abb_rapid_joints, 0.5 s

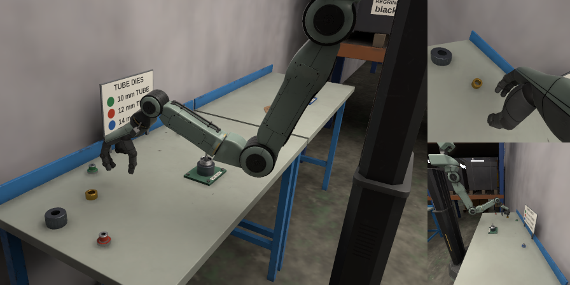R joints -11 13 103 -3 -79 4, 639 119 94, -1 -1 -100, 99 12 -1, 57, tips 19 18 149, 31 94 150, 8 94 150, -13 48 79. Torso joints 748. Camera -111 955 684, 41 -82 -41, -88 -47 6
MoveAbsJ [-11.2,12.7,102.6,-3.1,-79.2,4.0], vmax, fine, tool0;
g_MoveTo 57.0;
Set_thumb [18.9,17.6,148.7];
Set_index [31.0,93.8,150.0];
Set_middle [8.2,93.8,150.2];
Set_ring [-13.3,48.2,79.3];
Set_torso [748.3];

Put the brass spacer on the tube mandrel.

MoveAbsJ [-15.4,20.8,84.3,1.3,-68.3,-2.2], vmax, fine, tool0;
g_MoveTo 57.2;
Set_thumb [19.0,17.9,148.7];
Set_index [30.9,94.2,150.0];
Set_middle [8.1,93.9,150.1];
Set_ring [-13.3,48.1,79.1];
